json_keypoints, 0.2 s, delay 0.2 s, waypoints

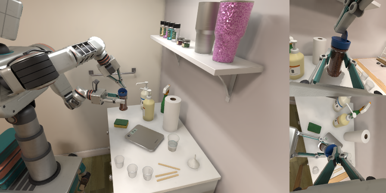R 583 107 368, 43 27 -86, 80 33 51, 0. L 581 98 285, 99 -12 -5, -12 -99 0, 42. Camera 715 -755 760, -1 88 -47, 100 2 2
{"right": {"points": [530.9, 74.5, 471.0, 575.0, 103.4, 362.8, 591.0, 110.0, 372.9]}, "left": {"points": [462.1, 112.6, 290.8, 577.3, 67.4, 284.6, 584.8, 128.7, 284.7]}}

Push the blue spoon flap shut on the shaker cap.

{"right": {"points": [532.2, 44.0, 460.7, 576.0, 72.6, 352.3, 592.3, 79.3, 362.5]}, "left": {"points": [462.3, 112.5, 291.6, 578.1, 72.1, 285.2, 584.4, 123.8, 285.3]}}
